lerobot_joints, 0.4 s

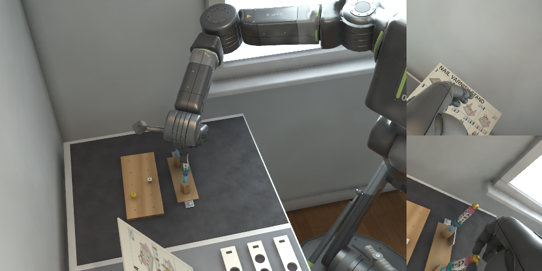R joints 73 58 -87 90 76 -115 172, 384 -425 157, -1 1 -100, -76 -64 0, 5, tips 18 31 106, 19 59 108, 7 43 74, -10 40 66, -21 39 60. L joints 32 30 -11 105 83 -56 51, 511 105 387, -5 -98 -18, -100 5 1, 96, tips 15 12 123, 21 -106 124, 4 -106 125, -13 -107 122, -28 -104 102. Torso joints 354. Base. Camera 944 234 1088, -48 -51 -71, -73 69 0
{"right_j1.pos": 73.1, "right_j2.pos": 58.0, "right_j3.pos": -86.9, "right_j4.pos": 89.8, "right_j5.pos": 76.3, "right_j6.pos": -115.0, "right_j7.pos": 171.7, "right_grip.pos": 6, "right_thumb_x.pos": 17.8, "right_thumb_y.pos": 30.6, "right_thumb_z.pos": 106.5, "right_index_x.pos": 18.7, "right_index_y.pos": 59.1, "right_index_z.pos": 108.4, "right_middle_x.pos": 6.6, "right_middle_y.pos": 43.1, "right_middle_z.pos": 74.3, "right_ring_x.pos": -9.8, "right_ring_y.pos": 40.1, "right_ring_z.pos": 66.3, "right_little_x.pos": -21.4, "right_little_y.pos": 38.8, "right_little_z.pos": 59.5, "left_j1.pos": 31.5, "left_j2.pos": 29.9, "left_j3.pos": -10.9, "left_j4.pos": 104.8, "left_j5.pos": 83.1, "left_j6.pos": -55.8, "left_j7.pos": 51.1, "left_grip.pos": 100, "left_thumb_x.pos": 15.0, "left_thumb_y.pos": 12.0, "left_thumb_z.pos": 123.1, "left_index_x.pos": 21.1, "left_index_y.pos": -105.6, "left_index_z.pos": 124.2, "left_middle_x.pos": 4.0, "left_middle_y.pos": -106.2, "left_middle_z.pos": 125.3, "left_ring_x.pos": -12.6, "left_ring_y.pos": -106.9, "left_ring_z.pos": 121.5, "left_little_x.pos": -28.1, "left_little_y.pos": -104.4, "left_little_z.pos": 102.2, "t1.pos": 353.6, "forward.pos": 0.0, "left.pos": 0.0, "turn_left.pos": 0.0}

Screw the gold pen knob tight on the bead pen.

{"right_j1.pos": 77.6, "right_j2.pos": 64.3, "right_j3.pos": -95.8, "right_j4.pos": 106.3, "right_j5.pos": 59.6, "right_j6.pos": -106.0, "right_j7.pos": 145.5, "right_grip.pos": 13, "right_thumb_x.pos": 17.7, "right_thumb_y.pos": 26.9, "right_thumb_z.pos": 106.5, "right_index_x.pos": 17.7, "right_index_y.pos": 66.1, "right_index_z.pos": 107.4, "right_middle_x.pos": 6.6, "right_middle_y.pos": 43.1, "right_middle_z.pos": 73.9, "right_ring_x.pos": -9.8, "right_ring_y.pos": 40.2, "right_ring_z.pos": 65.9, "right_little_x.pos": -20.7, "right_little_y.pos": 38.8, "right_little_z.pos": 58.9, "left_j1.pos": 31.5, "left_j2.pos": 29.9, "left_j3.pos": -10.9, "left_j4.pos": 104.8, "left_j5.pos": 83.1, "left_j6.pos": -55.8, "left_j7.pos": 51.1, "left_grip.pos": 100, "left_thumb_x.pos": 15.0, "left_thumb_y.pos": 11.9, "left_thumb_z.pos": 123.1, "left_index_x.pos": 21.1, "left_index_y.pos": -105.6, "left_index_z.pos": 124.2, "left_middle_x.pos": 4.0, "left_middle_y.pos": -106.2, "left_middle_z.pos": 125.3, "left_ring_x.pos": -12.6, "left_ring_y.pos": -106.9, "left_ring_z.pos": 121.5, "left_little_x.pos": -28.2, "left_little_y.pos": -104.4, "left_little_z.pos": 102.2, "t1.pos": 353.5, "forward.pos": 0.0, "left.pos": 0.0, "turn_left.pos": 0.0}
